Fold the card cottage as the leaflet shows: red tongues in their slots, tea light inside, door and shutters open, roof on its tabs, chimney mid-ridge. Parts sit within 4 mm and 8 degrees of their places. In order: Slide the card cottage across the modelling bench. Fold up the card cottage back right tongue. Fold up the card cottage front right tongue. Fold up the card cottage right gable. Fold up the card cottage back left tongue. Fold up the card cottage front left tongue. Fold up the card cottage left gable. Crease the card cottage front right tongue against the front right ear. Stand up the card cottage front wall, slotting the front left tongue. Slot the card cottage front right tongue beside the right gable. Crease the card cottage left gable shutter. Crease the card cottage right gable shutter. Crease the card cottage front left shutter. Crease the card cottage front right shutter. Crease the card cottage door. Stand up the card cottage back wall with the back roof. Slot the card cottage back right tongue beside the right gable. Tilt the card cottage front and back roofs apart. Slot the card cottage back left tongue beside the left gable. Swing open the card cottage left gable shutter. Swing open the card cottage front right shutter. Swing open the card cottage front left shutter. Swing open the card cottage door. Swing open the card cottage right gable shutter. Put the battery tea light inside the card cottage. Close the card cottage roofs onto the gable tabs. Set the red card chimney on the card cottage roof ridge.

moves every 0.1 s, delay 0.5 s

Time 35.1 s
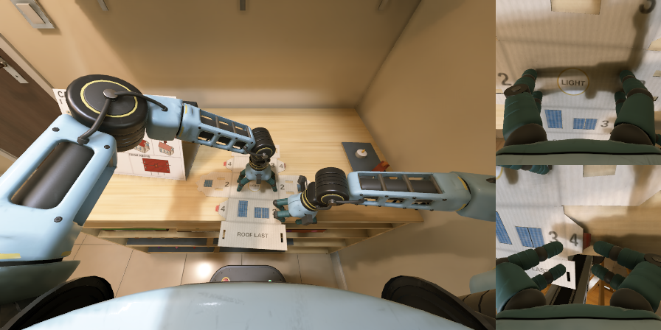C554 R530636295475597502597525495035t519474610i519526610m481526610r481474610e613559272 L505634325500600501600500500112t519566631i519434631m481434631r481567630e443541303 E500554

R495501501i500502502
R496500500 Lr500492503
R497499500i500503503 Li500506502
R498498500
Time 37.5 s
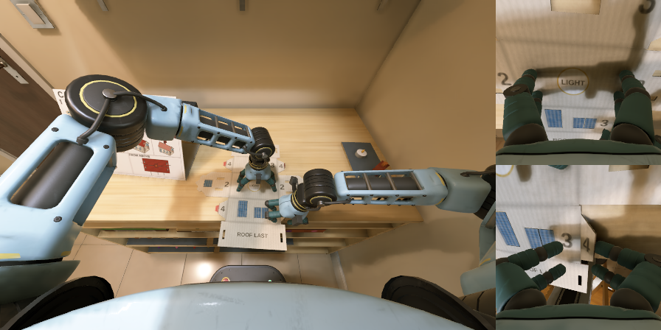C554 R523637295475597502597525494035t519474610i519525610m481526610r481474610e608561278 L505634325500600500600500500112t519566632i519434631m481434631r481566631e442541303 E500554

R502482505 Lt501501499
R512482512500497500500
R526487521500496500500 Lt501500499m500508503r500493502
R539492531500495500500 Lr500493503
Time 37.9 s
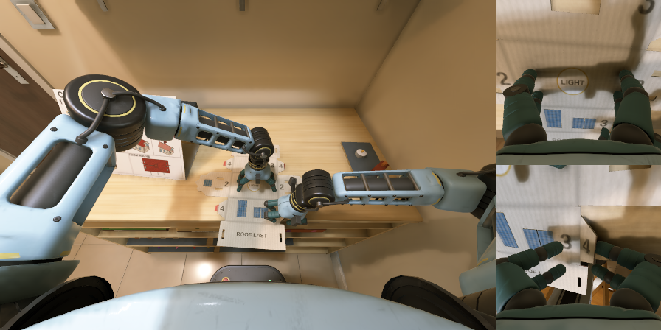C554 R523637295475597502597525494035t519474610i519525609m481526610r481474610e608562278 L505634325501600501600499500112t518566632i519433631m481435631r481566631e442541303 E500554

R546497539500494500500 Lm500507503
R549501544500495500500e511490484
R548504547500496500500
R545508547 Lm500507503
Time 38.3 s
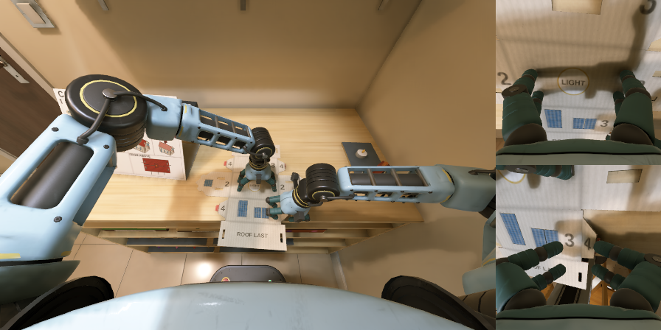C554 R526632298474597502597526496035t519474610i519526611m481526610r481474610e611559275 L505634324500600500600500500112t519567631i519434631m481435631r481565631e443541303 E500554

R539509542 Li500506503
R531509534 Lt500499501m500506503r500494503
R522506524
hold
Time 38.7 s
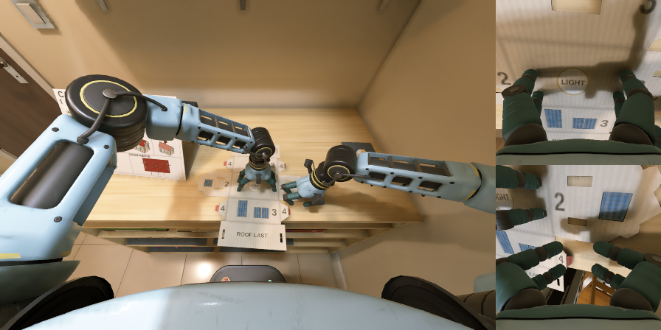C554 R541631311474597500597526502035t519474610i519526611m481526610r481474610e615556269 L505634324500600500600500500112t519566630i519434631m481435631r481565631e443541303 E500554

hold
Li500507502r500495501
Lm500506502
hold
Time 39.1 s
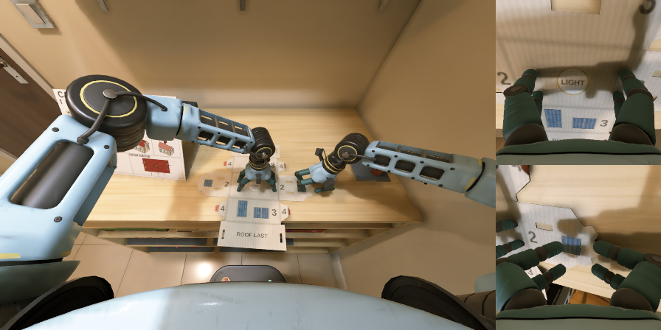C554 R553634324474596499596526503035t519474610i519526611m481526610r481474610e615556270 L505634324500600500600500500112t519566631i519434631m481434632r481565632e442541303 E500554

R499499499 Lr500496501
R496492496 Lm500506501
R491485490500501500500
R480485476500502500500
R469490461499503500500 Lr500497501
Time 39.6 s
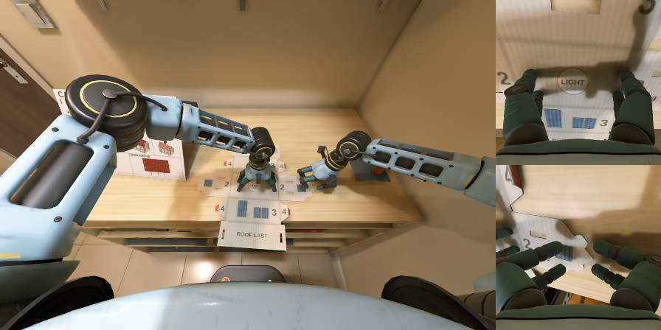C554 R554635325474597500597526503035t519474610i519526611m481526610r481474610e615556270 L505634324500600500600500500112t519566631i519434631m481434632r481565631e442541303 E500554

R460496450499504500500 Lm500505502
R456499445499505500500
R456500445499505500500e497503506
R458501448500504501500e494504510
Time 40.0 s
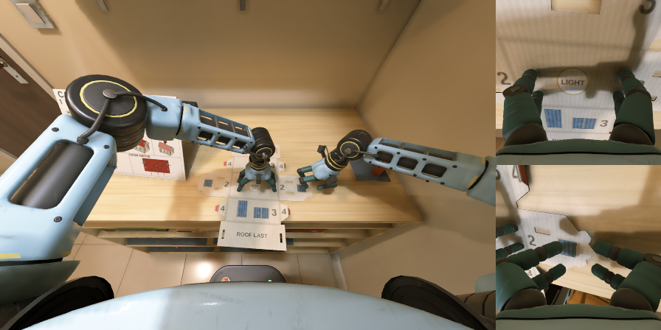C554 R552631322474597500597526502035t519474610i519526611m481526610r481474610e616555269 L505634324500600500600500500112t519566631i519434631m481435631r481565631e442541303 E500554

R468509460500503501500
R479516474 Lt500499500r500498501
R489518487 Lm500504502r500498502
R494516495
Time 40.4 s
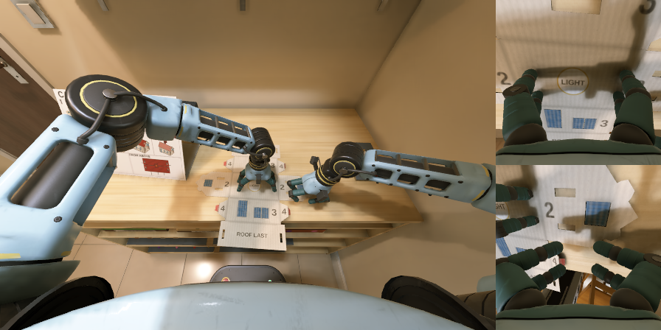C554 R539630306475597501597525497035t519474610i519526611m481526610r481474610e616556268 L505634325500600500600500500112t519566631i519434631m481435631r481565631e442541303 E500554

R496513499
R496511500 Li500506502
R495507500
R495504500
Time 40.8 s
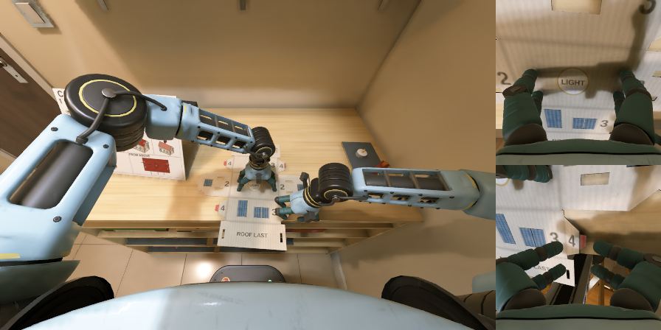C554 R531633296474597502596526494035t519474610i519526611m481526610r481474610e614557271 L505634325500600500600500500112t519566631i519434631m481435631r481565631e443541303 E500554

R494502500i500502501 Lr500498500
R494501500 Lt499499501
Ri500503502
R497500500
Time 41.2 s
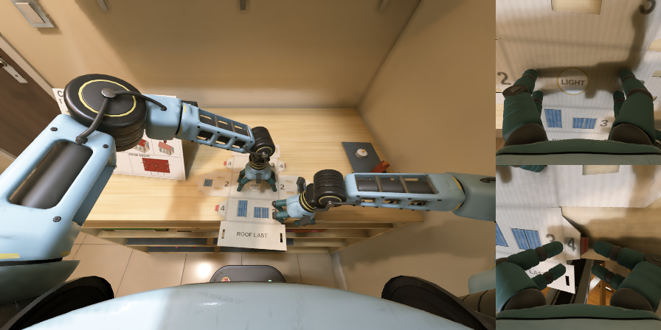C554 R529637295474597502596526494034t519474610i519525609m481526610r481474610e612560273 L505634325500600500600500500112t519566631i519434631m481435631r481566632e442541303 E500554

R498499500 Lt500499501m500503502
R499498500i500503503
R499497500 Lm500503501
R499497500 Lr500499500
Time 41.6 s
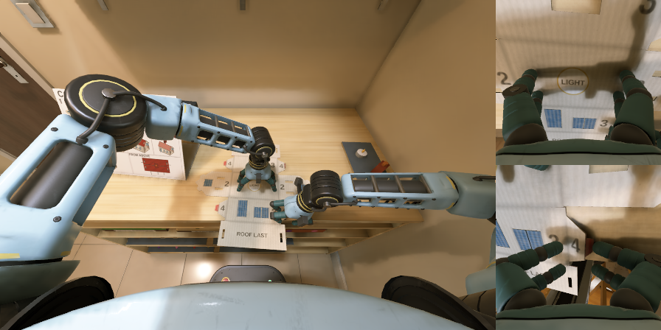C554 R527637295474597502596526494034t519474610i519525609m481526610r481474610e611560275 L505634325500600500600500500112t518566631i519434631m481434631r481565631e442541303 E500554

R498497500
R497497500i500501500
R497497500i500499499 Lr500499501
R496498500
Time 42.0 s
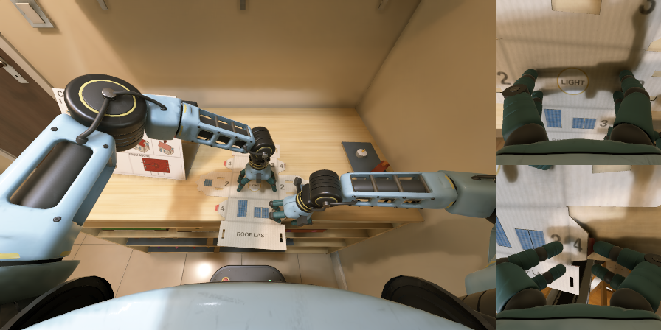C554 R527637295474597502596526494035t519474610i519526611m481526610r481474610e611560275 L505634325500600500600500500112t518566632i519434631m481434632r481565631e442541303 E500554

R496498500i500499499 Lt501498500
R495499501 Li500505503r500499501
R495499501i500499499
R494500501
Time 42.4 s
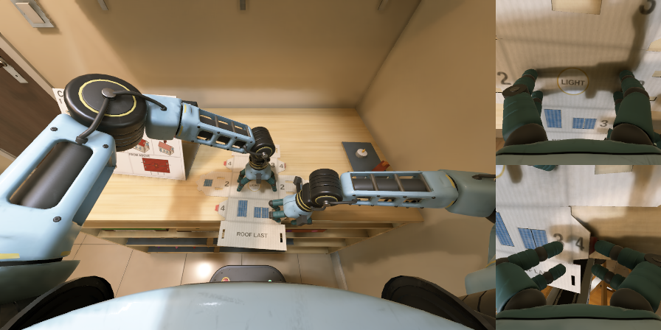C554 R526636295474597502596526494037t519474610i519527611m481526610r481474610e611560275 L505634325500600500600500500112t518567631i519434631m481434631r481566631e442540303 E500554

R494501500 Li500506502
R494502500i500499499 Lr500501500
R495503500 Lt500499500r500501500
R495504500
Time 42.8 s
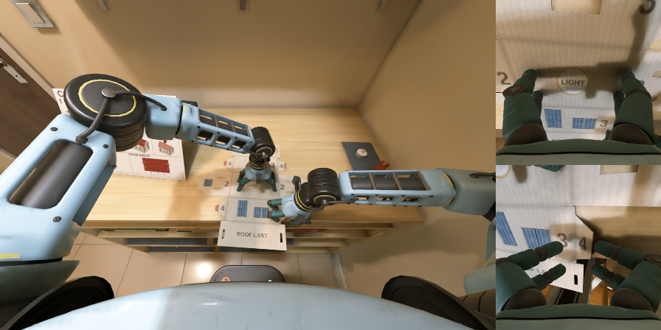C554 R525635295474597502596526494036t519474610i519527611m481526610r481474610e610560276 L505634325500600500600500500112t519566631i519434631m481434631r481566631e442541303 E500554

R495505500
R494505500
Lt500499501
R495501500 Li500506501m500503501r500500499
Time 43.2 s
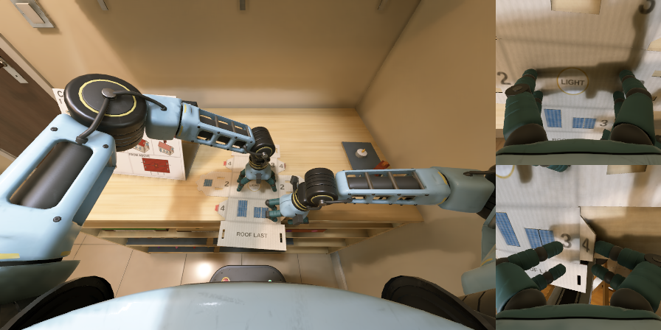C554 R524636295474597502596526494035t519474610i519526610m481526610r481474610e609560278 L505634325500600500600500500112t519566631i519434631m481434631r481566632e442541303 E500554

R496493500
R499484501 Lr500501499
R508482507499498500500
R520484515499497500500
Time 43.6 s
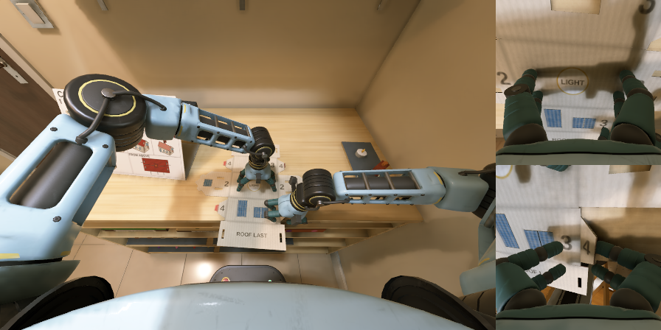C554 R523637296474597502596526494035t519474610i519526610m481526610r481474610e608561278 L505634325500600500600500500112t519566631i519434631m481434631r481566632e442541303 E500554

R533489526499495500500 Li500506502
R543494535500494500500
R548499542500494500500e513488482 Li500505503
R549503545500495500500e508491488 Lt500498501
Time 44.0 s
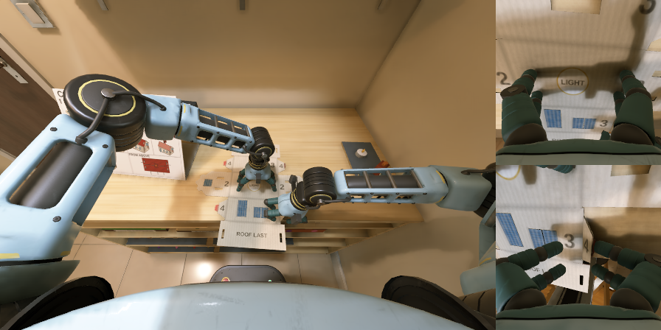C554 R523633296474597502596526494035t519474610i519526610m481526610r481474610e609559277 L505634324500600500600500500112t519567631i519434631m481434631r481566631e442541303 E500554

R547507547 Lm500502501
R543509545501498499500
R535509539501499499500 Lt500498501
R527508530
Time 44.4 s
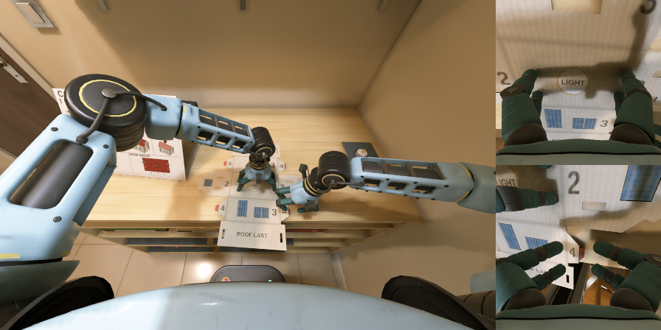C554 R536631306474596500596526500035t519474610i519525610m481526610r481474610e614556271 L505634324500600500600500500112t519567631i519434631m481434631r481566631e442541303 E500554

R516505518 Lt500498501i500506502r500500501
hold
hold
R500500501 Lr500501500
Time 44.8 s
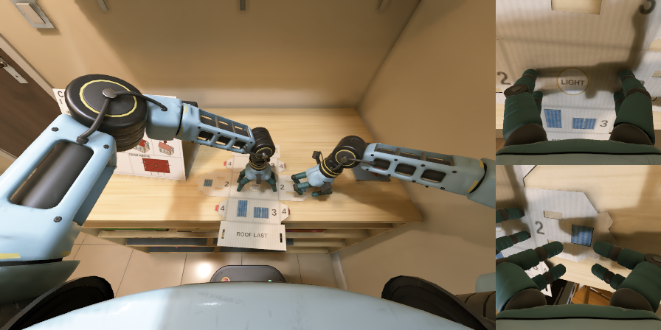C554 R550633321474596499596526503035t519474610i519525610m481526610r481474610e615555270 L505634324500600500600500500112t519566631i519434631m481434631r481566631e442541303 E500554

hold
Li500506502m500503502
L500508498
R501500499500501500500 L502508498500497500500t500498500
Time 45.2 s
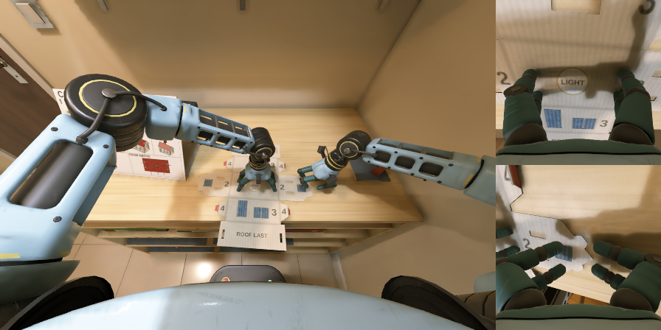C554 R554634325474597499597526503035t519474610i519525610m481526610r481474610e615556270 L505634324500600500600500500112t519566631i519434631m481434631r481566632e442541303 E500554

R502500498 L504508497500496500500m500503501
R503499498500502500500 L506508496500495500500t500498500r500501499
R503499498 L507508496499495500500
R503499498500502500500 L508508496500495501500
L507508496500495501500m500505502r500502499
R502500499 Li500507502r500503499
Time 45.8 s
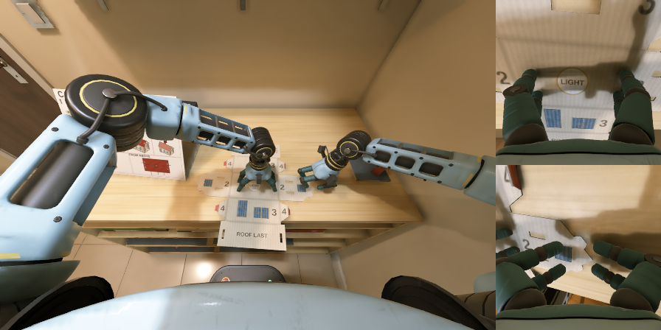C554 R555634325474597499597526502035t519474610i519525610m481526610r481474610e615556270 L506634324500600500600500501112t518565631i519434631m481433631r481565632e443541303 E500554

Lt500501500
Lm500506502
Lr500504499
hold
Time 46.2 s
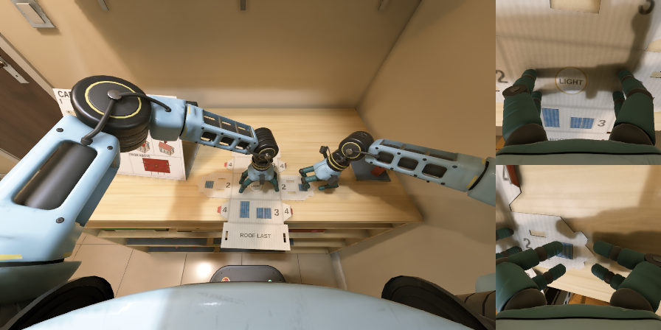C554 R556634325474597500597526501035t519474610i519525610m481526610r481474610e616555269 L508634324500600500600500505112t518565631i519434631m481432631r481565631e444541303 E500554

Lt500501500m500506502
hold
Li500505502m500506502
R501501500 Lr500504498
hold
Lt500501500i500505503m500507503
R501500500
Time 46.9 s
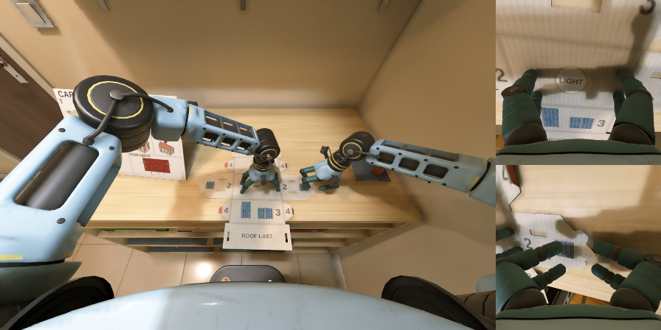C554 R556634325474597500597526500035t519474610i519525610m481526610r481474610e616555269 L508634323500600500600500507112t518565631i519435631m481433631r481565631e445541303 E500554

Lt501502500
Li500505502r500504499
hold
R498503499500501500500
R496506498500502500500 Lt501502499r500501500
R494509497 Lm500508502
R494509497500502500500 Lt501502498r500499500
